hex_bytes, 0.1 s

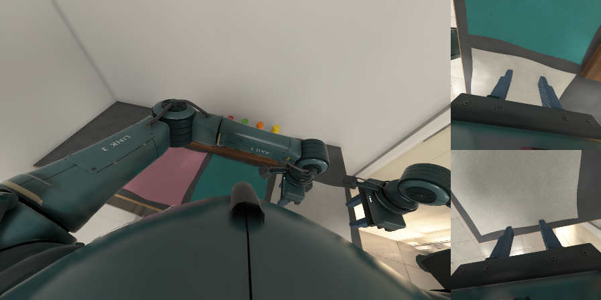R 382 470 128, 2 100 1, 29 -2 96, 50. L 184 470 190, 0 100 0, 29 0 96, 50. Base. Head 6 52. Camera 529, 0 78 62, 100 0 0

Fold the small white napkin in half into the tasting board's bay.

8007EE8718008008008BA80180C8698008008008AF800800800800800
